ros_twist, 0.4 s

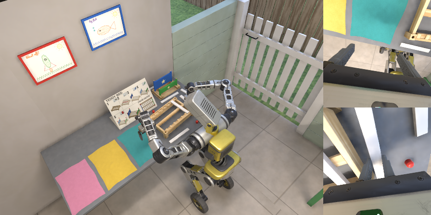R 448 -182 57, 0 0 -100, -2 -100 0, 25. L 308 371 248, 0 0 -100, 0 -100 0, 110. Base. Camera -560 806 1606, 55 -37 -75, -62 -78 -7

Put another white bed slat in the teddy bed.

right_twist: {linear: {x: -0.005, y: 0.066, z: 0.134}, angular: {x: -0.02, y: -0.01, z: 0.04}}
right_gripper: {position: 0.019}
left_twist: {linear: {x: 0.000, y: 0.000, z: 0.000}, angular: {x: 0.00, y: 0.00, z: 0.00}}
left_gripper: {position: 0.110}
cmd_vel: {linear: {x: 0.000, y: 0.000}, angular: {z: 0.000}}
